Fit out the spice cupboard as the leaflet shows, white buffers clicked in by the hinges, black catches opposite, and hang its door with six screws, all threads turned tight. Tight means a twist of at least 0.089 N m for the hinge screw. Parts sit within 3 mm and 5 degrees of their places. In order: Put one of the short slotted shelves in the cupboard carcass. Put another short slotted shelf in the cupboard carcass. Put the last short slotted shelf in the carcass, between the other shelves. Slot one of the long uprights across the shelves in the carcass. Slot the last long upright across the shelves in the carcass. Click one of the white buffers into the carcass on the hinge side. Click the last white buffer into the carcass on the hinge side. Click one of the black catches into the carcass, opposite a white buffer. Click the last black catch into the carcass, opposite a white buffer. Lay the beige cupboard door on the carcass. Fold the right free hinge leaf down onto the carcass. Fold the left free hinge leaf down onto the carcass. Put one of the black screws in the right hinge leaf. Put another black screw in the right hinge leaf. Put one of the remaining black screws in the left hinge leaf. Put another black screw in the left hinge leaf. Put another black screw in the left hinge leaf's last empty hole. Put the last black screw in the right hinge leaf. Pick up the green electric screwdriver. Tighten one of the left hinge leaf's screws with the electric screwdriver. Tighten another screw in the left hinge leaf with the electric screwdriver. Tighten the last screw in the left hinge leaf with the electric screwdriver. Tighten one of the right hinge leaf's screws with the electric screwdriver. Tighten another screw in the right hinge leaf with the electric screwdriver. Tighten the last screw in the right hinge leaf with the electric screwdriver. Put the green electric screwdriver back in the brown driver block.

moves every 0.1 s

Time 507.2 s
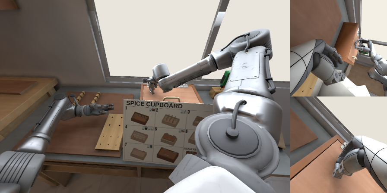C539 R510619410500600500478500598000t518542623i520556624m507547574r489544566e590529352 L447613367593467481463430439024t515470634i526430635m506430636r489456571e411589277 E459539

Ri501497498m500500499
Rt501504498
Rr500500499
Rt500502499i500498499
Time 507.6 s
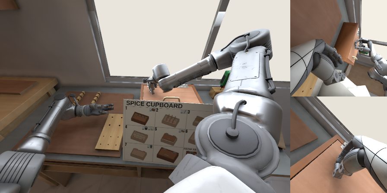C539 R510619410500600500478500598000t518543622i520556624m507547574r489544565e590529352 L447613367593467481463430439024t515470634i526430635m506430636r489456571e411589277 E459539

Rt500501500i500499500r500500501
Rt500499500i500501500r500500501
Ri500501500
Rt500498500i500502500
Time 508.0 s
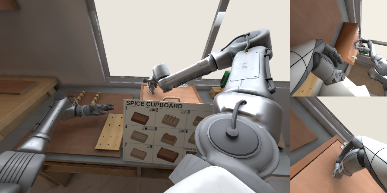C539 R510619410500600500478500598000t518542622i520557624m507547574r489544566e590529352 L447613367593467481463430439024t515470634i526430635m506430636r489456571e411589277 E459539

Rt499496500i499505500m500500502r500499502
Rt499493500i499508500m500499504r500499504
Ri499508500m499500505r500499504
Ri499505500m499499503r500500503
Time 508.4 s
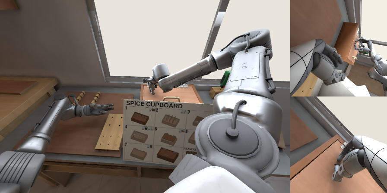C539 R510619410500600500478500598005t517535622i519565624m507547578r489543570e590529352 L447613367593467481463430439024t515470634i526430635m506430636r489456571e411589277 E459539

Rt500499500m500500502
Rm500500502r500500501
hold
Rm500501501
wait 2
R502498499
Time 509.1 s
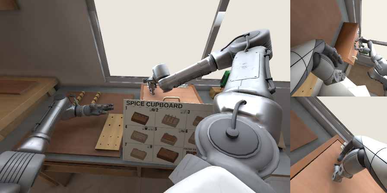C539 R510619410500600500478500598006t517535622i518566624m507547580r489543571e590529352 L447613367593467481463430439024t515470634i526430635m506430636r489456571e411589277 E459539

R504498499
R505498499
R504499499
hold
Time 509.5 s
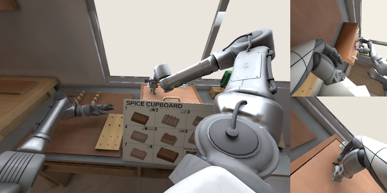C539 R511619410500600500478500598006t517535622i518566624m507547580r489543571e591529351 L447613367593467481463430439024t515470634i526430635m506430636r489456571e411589277 E459539

hold
R500498499
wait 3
R500499499500498501500t500504500i500497500
R500499499500496501500t501505500i501495500
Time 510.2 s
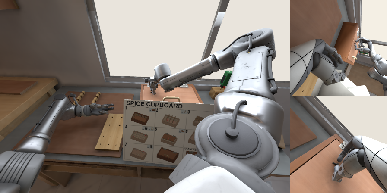C539 R512619410500600500477500597004t517536622i518565624m507547580r489543571e591529350 L447613367593467481463430439024t515470634i526430635m506430636r489456571e411589277 E459539

Rt501505500
Rt501505500i501495500
Rt501505500i500495500
Rt501505500i500495500
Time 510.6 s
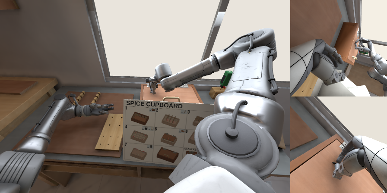C539 R512619410500600500475500597000t518541623i519560625m507547580r489543571e592529350 L447613367593467481463430439024t515470634i526430635m506430636r489456571e411589277 E459539

Rt500502499i500498499
Rt500504498i501495497m500500497r500501498
Rt500505498r500500497
Rt501506498i501494498m500500496r500500497
